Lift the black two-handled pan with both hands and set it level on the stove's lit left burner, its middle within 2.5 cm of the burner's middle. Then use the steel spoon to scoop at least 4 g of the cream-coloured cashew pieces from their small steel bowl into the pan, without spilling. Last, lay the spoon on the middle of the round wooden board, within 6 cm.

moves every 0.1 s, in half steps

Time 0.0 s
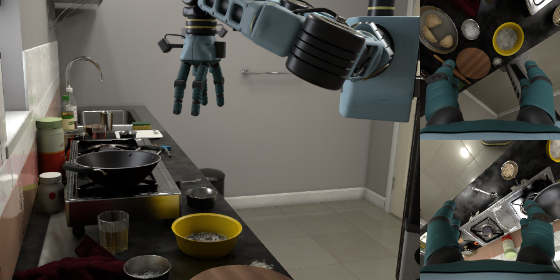C512 R488522599500600500463500407112t519434631i519566631m481566631r481434631e561479621 L492530474500600500537500593111t519566631i519434631m481434631r481566631e540502421

R504500502t500501500i500499500m500499500r500501500 L504498502t500499500i500501500m500501500r500499500
R502504498498502502500t500512500i500488500m500488500r500512500 L498500504500498500500t500488500i500512500m500512500r500488500
R501510494495504507500 L491504507502496500500
R496524484485506514500t500511500i500489500m500489500r500511500 L475510513506492499500t500489500i500511500m500511500r500489500
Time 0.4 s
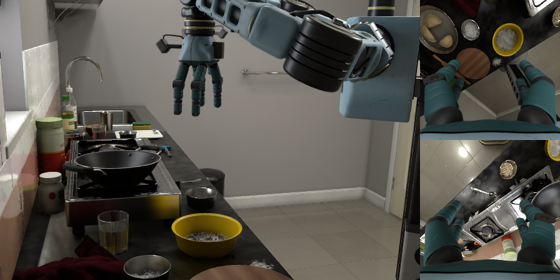C512 R488523598498600498461498408095t519445631i519556632m481556632r481444632e561479622 L491531475501600501536499593095t519555631i519444631m481444631r481556631e539502421

R493540475478510521500t500510499i500490499m500490499r500510499 L460518521510488499500t500489500i500511500m500511500r500489500
R488558465469516528500t500511500i500490500m500490500r500510500 L441526531514482498500t500489500i500511500m500511500r500489500
R485570455464520534500t500511500i500489500m500489500r500511500 L426534538518476498500t500489500i500511500m500511500r500489500
R482578450458520539500t500512500i500489500m500489500r500511500 L414540544520472500500t500489500i500511500m500511500r500489500
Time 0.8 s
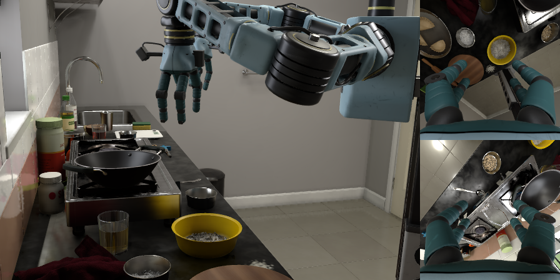C512 R484534591481597483456476414072t519457631i519545631m481545631r481455631e565484630 L481535480502600510525490596071t519543631i519455631m481455631r481545631e533508426

R484580445456522541500t500505500i500489500m500489500r500511500 L409542546522470500500t500496500i500509500m500509500r500491500
R484580445456522541500t500505500i500496500m500496500r500504500 L405542547522470500500t500496500i500504500m500504500r500496500
R486580445456522541500t500503500i500496500m500496500r500504500 L405542549522470500500t500500499i500500499m500500499r500500499
R486572449460518537500t500505499i500494499m500494499r500506499 L414540544520472500500t500491499i500511499m500511499r500489499
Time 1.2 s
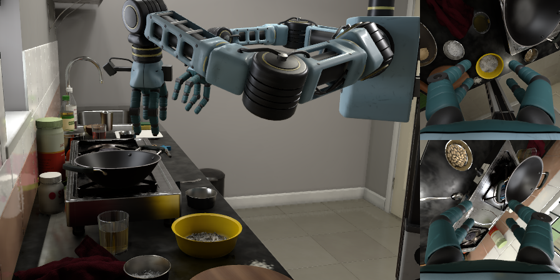C512 R481545583459585467454449427059t519463631i519538631m481538631r481462631e570494639 L466542487502598521510479597061t519539631i519461631m481461631r481539631e524515434

R489560459465516532500t500513498i500481497m500481497r500519497 L430532536516476500500t500499500i500501500m500501500r500499500
R494550460471510525500t500505499i500493499m500493499r500507499e509554513 L445526528514480500500t500491499i500515498m500515498r500485498
R497544458474508523500t500497500i500503500m500503500r500497500e517622506 L453522525512484501500t500503500i500498500m500498500r500502500
R493548458474510523500t500493501r500491501e529690489 L453526527512484503500i500497500m500497500r500503500
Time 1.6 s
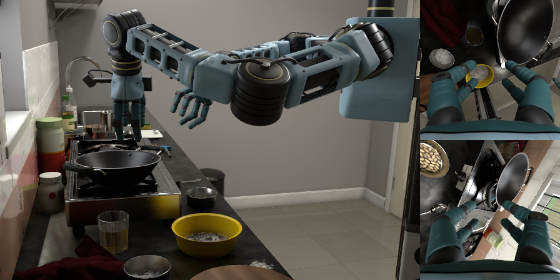C512 R478556573443568454460428443047t519468630i519531630m481531630r481470630e572505642 L454548493499595531497469595048t519534631i519469631m481469631r481531631e519519442

R484556468471516527500i500507501m500507501e542720465 L451532530512484501500
R477564472471520527500e544696443 L451542534512484501500
R470566467473518525500e532652428 L460550535510486501500
R464560462480514520500e513610420 L471554531506490501500
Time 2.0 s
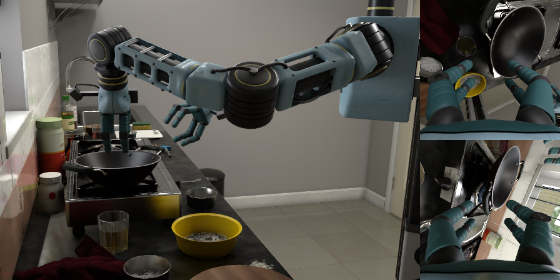C512 R473565567430551451467415459054t519465631i519535631m481535631r481465631e578538635 L445555499497593537488463592057t519537631i519463631m481463631r481537631e516522448

R459550460487508513500e495574420 L485552526
R460538466e484546429 L494544519
R469526475e482528444 L500530514
R480516484500502502500 L503518510
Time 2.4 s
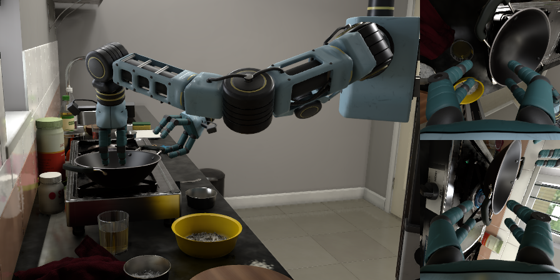C512 R466572562427546450470412463055t519465631i519535631m481535631r481465631e577548623 L444563502496593538487462592057t519537631i519463631m481463631r481537631e515525451

R491508493
L504502504
hold
hold
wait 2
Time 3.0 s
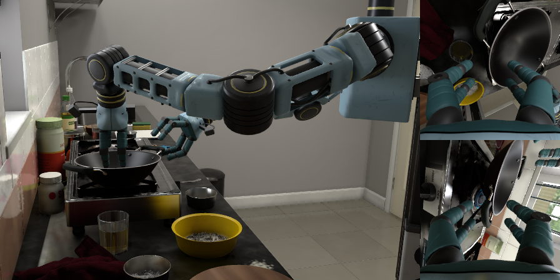C512 R465572561426546451470412463055t519465631i519535631m481535631r481465631e576549620 L444564502496593537487462592057t519537631i519463631m481463631r481537631e516525451

hold
R506496501 L506496501
hold
L506496501
hold
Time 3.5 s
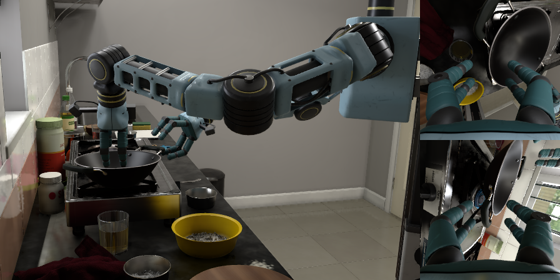C512 R466572561426546451470412463055t519465631i519535631m481535631r481465631e576549621 L444563503496593537487462592057t519537631i519463631m481463631r481537631e516525451

L504498502
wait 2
R498504496t500505500i500495500m500495500r500505500 L504506504t500495500i500505500m500505500r500495500
R491510493e491506477 L503516508
R480518486t500505500i500495500m500495500r500505500e484508462 L503530512500498502500t500495500i500505500m500505500r500495500
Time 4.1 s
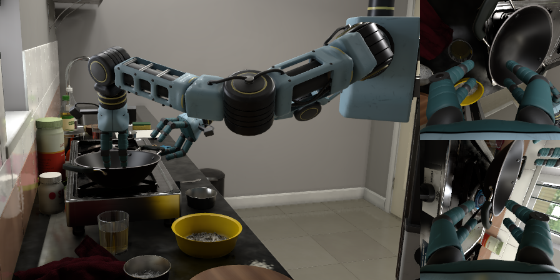C512 R464573561426546451470412463047t519469631i519532631m481532631r481468631e576549620 L444565503496593537487462592050t519533631i519467631m481467631r481533631e516525451

R472524481498498500500t500505500i500495500m500495500r500505500e477504456 L502540514t500495500i500505500m500505500r500495500
R468526479498498502500t500505500i500495500m500495500r500505500e471496457 L502546516500496502500t500495500i500505500m500505500r500495500
R468526479t500505500i500495500m500495500r500505500 L502548516t500495500i500505500m500505500r500495500
R472522481t500505500i500495500m500495500r500505500 L502542516t500495500i500505500m500505500r500495500
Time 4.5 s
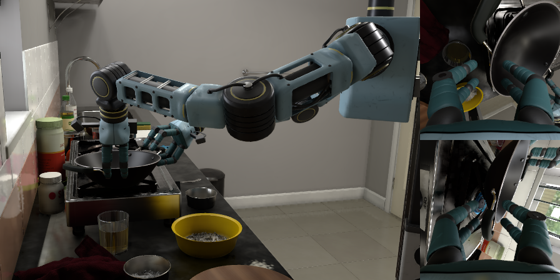C512 R458578557426545450471412463037t519474631i519527631m481527631r481473631e572549612 L444573506495593538486462591039t519528631i519472631m481472631r481528631e516528452

R478518484t500505500i500495500m500495500r500505500 L502534514t500495500i500505500m500505500r500495500
R485512488500500500500t500505500i500495500m500495500r500505500 L501524512t500496500i500505500m500505500r500495500
R489508491t500505500i500495500m500495500r500505500 L503516510t500496500i500505500m500505500r500495500
Rt500505500i500495500m500495500r500505500 L503508506t500496500i500505500m500505500r500495500
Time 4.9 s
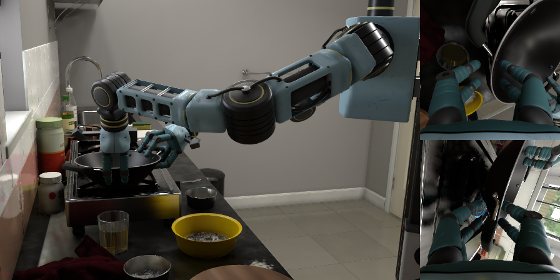C512 R455580554427545449471412463025t519480631i519521631m481522631r481478631e568548608 L444578507495593538485462591029t519522631i519477631m481477631r481523631e516530454

Rt500505500i500495500m500494500r500505500 Lt500496500i500505500m500505500r500495500
R502498500t500505500i500495500m500495500r500505500 Lt500496500i500505500m500505500r500495500
Rt500505500i500495500m500499500r500505500 Lt500496500i500505500m500505500r500495500
Rt500505500i500495500r500505500 Lt500496500i500505500m500505500r500495500
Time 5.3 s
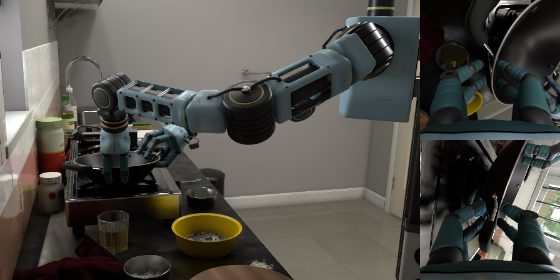C512 R455581554427545450471412463014t519486631i519516631m481519632r481484631e568547607 L443578507494593538485462591018t519518631i519483631m481483631r481518631e516530454

Rt500505500i500495500r500505500 Lt500496500i500505500m500505500r500498500
Rt500505500i500495500r500505500 Lt500496500i500505500m500505500r500501500
Rt500505500i500499500r500505500 Lt500498500i500505500m500505500r500501500
Rt500505500r500505500 Lt500501500i500505500m500505500
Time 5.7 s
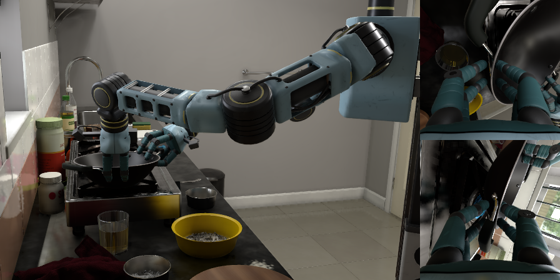C512 R455580554427545450471412463006t519492631i519514632m481519632r481489631e568547607 L443578508494593538486462591010t519515631i519488631m481488631r481518631e516530454

Rt500505500r500505500 Li500505500m500505500
Rt500503500r500505500 Li500505500m500505500
Rt500504498i500492497m500492497r500506497 Li500505500m500505500
R504494502t500512493i500477489m500477490r500519489 L504496502t500496499i500506498m500506498r500493498
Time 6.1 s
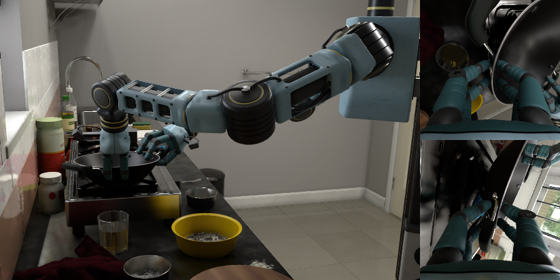C512 R455581554427545450471412463002t519495631i519513631m481518631r481496630e568547607 L443578508494593538485462591006t519517631i519494631m481494631r481518631e516530454

R504490502t500520486i500465478m500465480r500529479 L504492502t500486494i500519489m500519489r500478490
R504484502t500523484i500464475m500464478r500528478 L504484502t500477489i500529479m500529479r500466481
R505474506i500466476m500466479r500523482 L504476500t500476487i500528477m500528477r500464477
R505464508500500502500t500522486 L504468500502500502500t500479488m500525480r500466478
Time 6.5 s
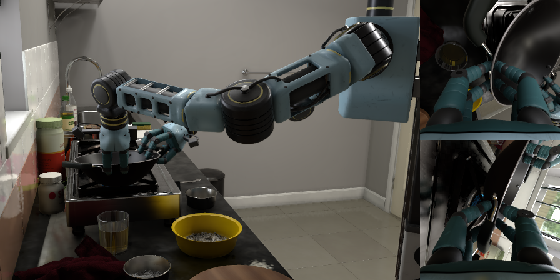C512 R455579554427546449470412463000t519496629i519510630m481514630r481501627e568547607 L443576508495592538486462591000t519512629i519499628m481500627r481514630e516530454

R503456512502500502500m500467480 L504462504r500467479
R500450518504502504500r500524482 L501462510504500502500
R497450527504502504500 L496462519506500501500
R492456541504502504500 L492468533
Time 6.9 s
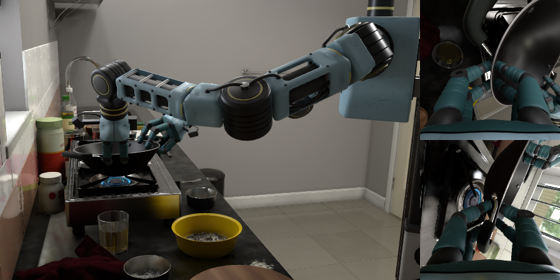C512 R454572556427547451471413460000t519496629i519510630m481514630r481501627e567545610 L443571510494591540486459590000t518512629i519499628m481500627r481514630e515528454

R490466553502500504500 L489476545504500504500
R487478564 L486486556
R485488568 L485494560
R487502564 L484504556
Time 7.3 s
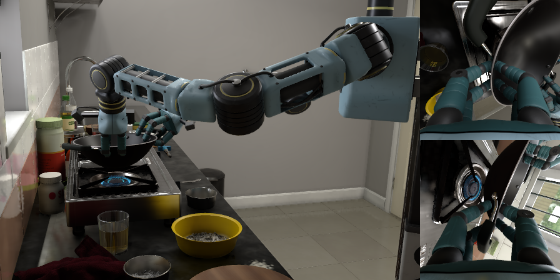C512 R451569566427547451472414458000t519496629i519510630m481514630r481501627e566543613 L440568520494590542486457589000t518512629i519499628m481500627r481514630e512527461

R488512556 L487514548
R492520541 L492520533
R497522528 L496526521
R502518516 L501522510
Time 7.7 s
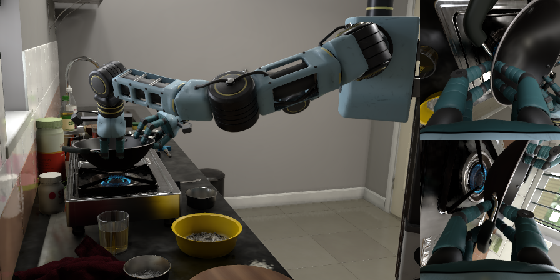C512 R449573572427547451472413459000t519496629i519510630m481514630r481501627e565542613 L438573526494590542486457589000t518512629i519499628m481500627r481514630e511527468

R505512511 L502516504
R505504508
hold
hold
hold
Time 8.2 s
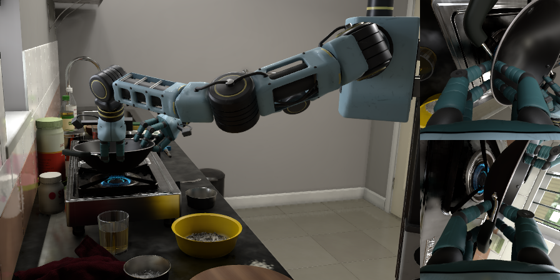C512 R449575573427547451472413459000t519496629i519510630m481514630r481501627e565542612 L438574527493590542486457589000t518512629i519499628m481500627r481514630e511528469

hold
R507494505500502504500 L504500498500498502500
R507496505502502504500 L504504498502498504500
R507498505505502506500 L504508498505500506500
R504498504505500506500 L506510495507500505500
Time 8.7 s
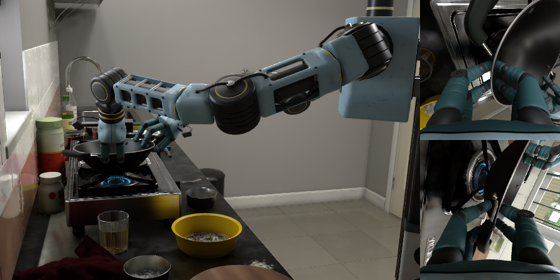C512 R449576573426547453472414457000t519496629i519510630m481514630r481501627e566542612 L438575527492590543486456589000t518512629i519499628m481500627r481513630e511529468

R504498504505500508500 L506510495507500505500
R506498503505500508500 L504510496507500505500
R506500503 L504510498505500506500
R507500505503502506500 L504508498
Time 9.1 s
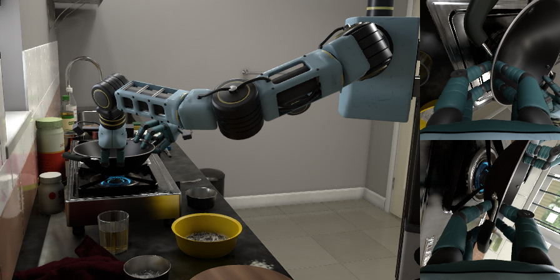C512 R449577573425547454475415454000t519496629i519510630m481514630r481501627e566543612 L438578527490588547488452587000t518512629i519499628m481500627r481513630e512531466

R507502505 L504508498
R507502505 L504506498
R505502506 L504506498
R504496502500500500500t499521487m500467479 L504498500
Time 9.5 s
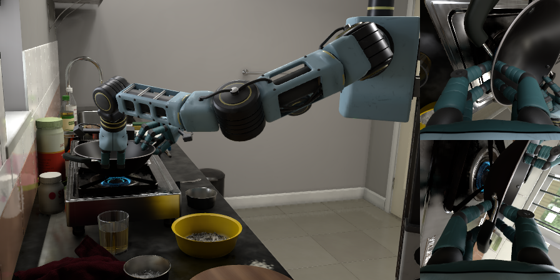C512 R449577573424546455476415453000t519497629i519510630m481514630r481501627e566543612 L438578527489587548488451586000t518512629i519499628m481501627r481514630e513531466

Lt500479489m500524481
hold
hold
hold
hold
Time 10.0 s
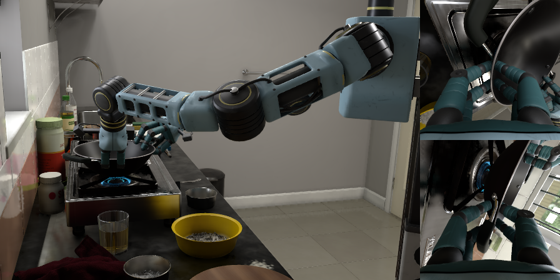C512 R449577573424547455476415453000t519497629i519510630m481514630r481501627e566543612 L438578527489587548488451586000t518512629i519499628m481500627r481513630e513531466

R504496504498500502500t500512494i500479489m500480490r500514491 L504498498t500488495i500517490m500514491r500480491
Rt500501499i500498499m500498499r500501499 Lt500499499i500502499m500501499r500498499
Rt500498500i500502500m500502500r500498500 Lt500502500i500498500m500498500r500502500
Rt500496500i500504500m500504500r500496500 Lt500504500i500496500m500496500r500504500
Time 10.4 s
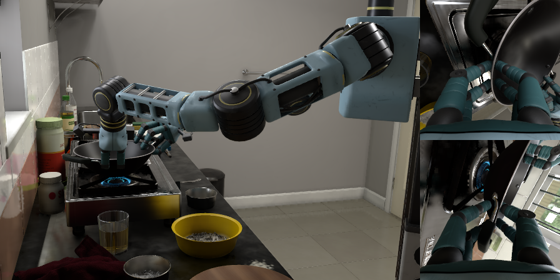C512 R449577573424546454476415453002t519495629i519513631m481516631r481499627e566543612 L438578526489587548488451587001t518514629i519497629m481499628r481516630e513531466

Rt500488501i500508500m500509500r500487502 Lt500509501i500485501m500485502r500509500
Rt500473501i500522500m500523500r500471503 Lt500520501i500474502m500473503r500519500
Rt500466501i500531500m500533500r500462503 Lt500517501m500475503r500518500
R504498502i500524500m500523500r500469502 Lt500508500i500484501r500508500
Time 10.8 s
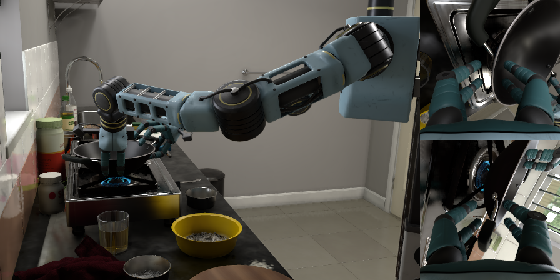C512 R449577573424546454476415453042t519472631i519529632m481534632r481477631e566543612 L438578526489587547488452587036t518530631i519478630m481479630r481530630e513531466

Rm500509499 Li500492500m500491500
Rt500495500r500491500 Lt500498500m500496500r500497500
Rm500498500 Li500498501r500498501
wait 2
Rr500499500 Lm500499500
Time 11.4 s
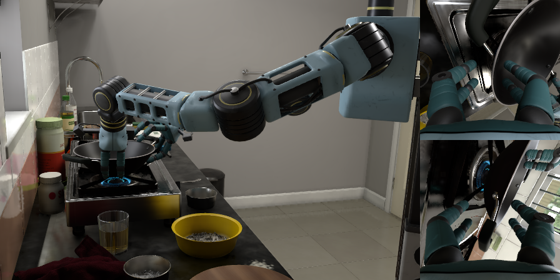C512 R449577573424546454476415453070t519457631i519543631m481543631r481457631e566543612 L438578526489587547488452587044t518530631i519470631m481470631r481531631e513531466

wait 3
R506496501 L504496500
R511494505 L504492498
R519490510 L505486493
R530486517 L507476489
